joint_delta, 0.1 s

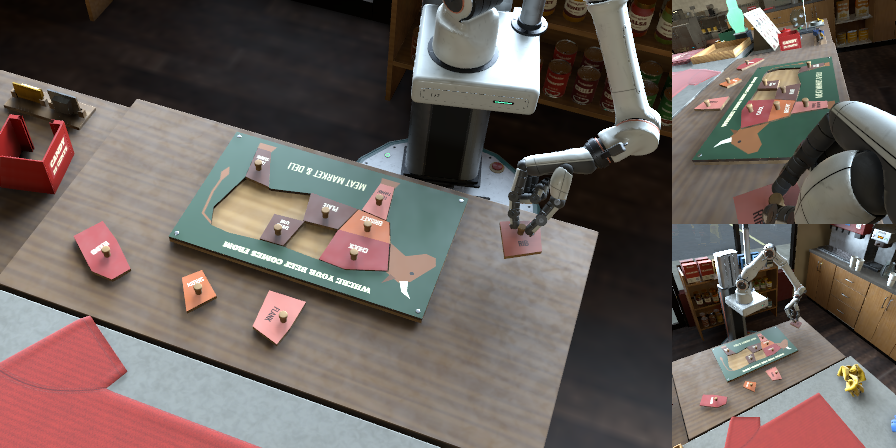R joints -45 34 111 152 -89 52, 555 157 96, 67 -27 -69, -36 -93 1, 4, tips 21 46 177, 23 79 178, 9 64 89, -15 61 79, -31 60 72. Torso joints 517. Base. Camera 1733 -64 1487, -62 -9 -78, -15 99 1

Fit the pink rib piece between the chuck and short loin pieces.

R500498503498503500496t501515496i502485495m500500500r500501500l501499501 B492463500
